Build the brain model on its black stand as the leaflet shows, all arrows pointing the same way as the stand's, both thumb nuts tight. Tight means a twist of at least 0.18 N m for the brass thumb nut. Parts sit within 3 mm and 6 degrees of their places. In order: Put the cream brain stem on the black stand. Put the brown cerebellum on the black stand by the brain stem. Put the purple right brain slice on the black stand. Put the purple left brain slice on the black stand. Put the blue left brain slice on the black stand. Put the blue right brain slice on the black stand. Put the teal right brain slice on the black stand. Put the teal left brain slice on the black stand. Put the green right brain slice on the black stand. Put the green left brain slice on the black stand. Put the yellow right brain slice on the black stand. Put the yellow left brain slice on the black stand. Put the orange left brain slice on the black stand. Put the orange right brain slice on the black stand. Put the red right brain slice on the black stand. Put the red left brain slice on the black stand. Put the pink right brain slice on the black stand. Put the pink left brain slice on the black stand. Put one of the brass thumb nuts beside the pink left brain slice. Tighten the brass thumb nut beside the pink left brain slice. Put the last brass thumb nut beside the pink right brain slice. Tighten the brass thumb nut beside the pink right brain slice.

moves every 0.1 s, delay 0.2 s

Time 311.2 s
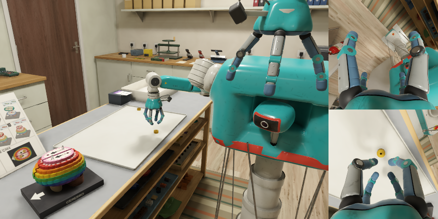C520 R490619527500600500462500408036t500475623i524500623m500524623r476500623e557577540 L546524351500600500411500546126t500573623i573500623m500427623r427500623e609501350

hold
hold
hold
R498511501
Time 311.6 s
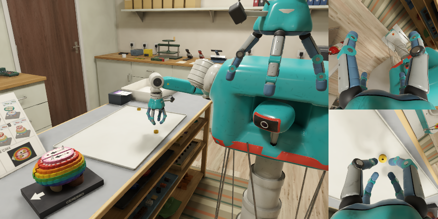C520 R492620529500600500459500409037t500475623i525500623m500525623r475500623e561581537 L546524351500600500411500546126t500573623i573500623m500427623r427500623e609501350

R498520502
R498525501
R498525501500500499500
R498522501
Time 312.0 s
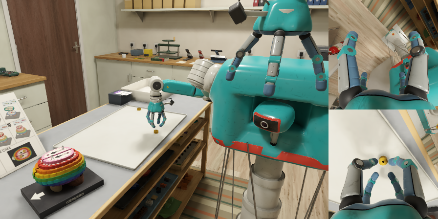C520 R492625530500600500459500409037t500475623i525500623m500525623r475500623e561582536 L546524351500600500411500546126t500573623i573500623m500427623r427500623e609501350

R499517501
R499510501
hold
R499502501
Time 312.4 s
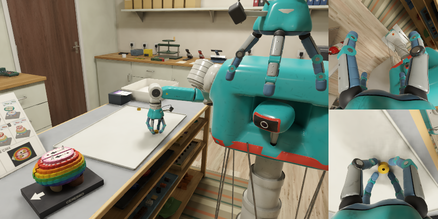C520 R492633530501600500459500409037t500475623i525500623m500525623r475500623e561586534 L546524351500600500411500546126t500573623i573500623m500427623r427500623e609501350

Rt500505500i497500501m500497501r503500501
Ri491500501m500491501r509500501
Rt500505500i495500500r507500500
Rt500505500i494500500m500494500
Rt500505500i495500500m500496500r504500500
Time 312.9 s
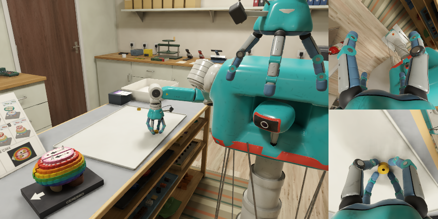C520 R491633530500600500459500409032t500478623i523500624m500523623r477500623e561587534 L546524351500600500411500546126t500573623i573500623m500427623r427500623e609501350

Rt500513494i480500490m500481490r519500490
Rt500524484i465500475m500466475r535500475
Rt500527480i462500467m500462467r538500468
Rt500523484i466500474m500466474r534500474
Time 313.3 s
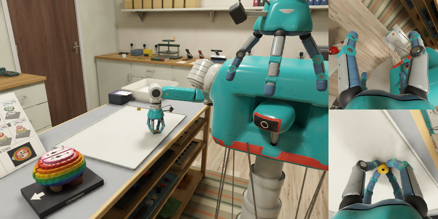C520 R492633529500600500459500409022t500482624i518500624m500517624r483500623e561587534 L546524351500600500411500546126t500573623i573500623m500427623r427500623e609501350

hold
Rt500524483i464500471m500464471r536500471
Rt500526481i462500468m500463468r537500468
Rt500527480i462500466m500462466r538500466
